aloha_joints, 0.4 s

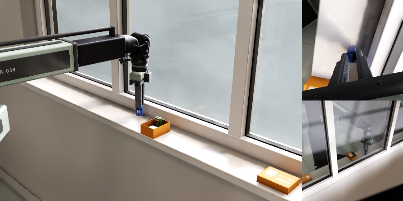R joints 47 187 0 -90 61, 531 -518 65, 0 0 -100, 95 -31 0, 17. Torso joints 751. Camera -920 -560 628, 94 0 -35, 0 -100 1
[0.824, 0.187, 0.003, -1.573, 1.060, 0.15, 0.751]

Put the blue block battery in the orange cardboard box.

[0.824, 0.187, 0.003, -1.573, 1.060, 0.10, 0.798]
